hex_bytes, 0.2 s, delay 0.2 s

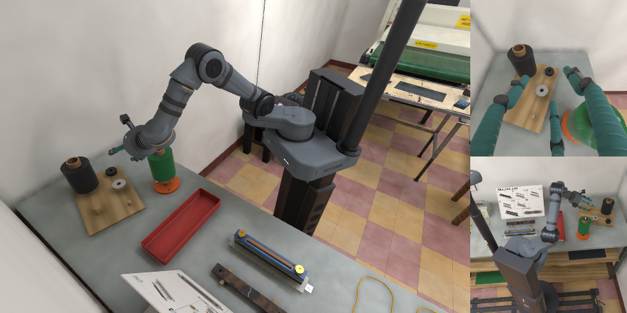R -402 588 695, -66 61 44, 8 -53 84, 78. Base. Camera 847, 2 66 75, 100 -3 0

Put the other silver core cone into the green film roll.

81575C8F27F281E641645800800800
